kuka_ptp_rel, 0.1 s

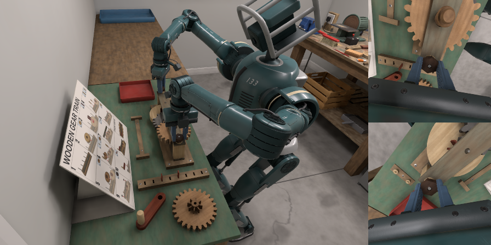R joints 128 50 -119 112 -68 84 86, 410 -222 130, 0 -1 -100, 51 86 -1, 29. L joints 117 37 -104 110 -70 85 -19, 409 125 132, 1 0 -100, -100 -4 -1, 29. Torso joints 309. Base. Camera 569 712 694, -22 -74 -63, -97 25 4

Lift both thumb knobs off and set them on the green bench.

R: PTP_REL {A1 -1.37, A2 0.15, A3 1.67, A4 -0.32, A5 -0.38, A6 1.12, A7 -12.53}
R: GRIP(18.4)
L: PTP_REL {A1 0.97, A2 -0.21, A3 -1.13, A4 0.01, A5 0.53, A6 -0.75, A7 12.20}
L: GRIP(18.5)
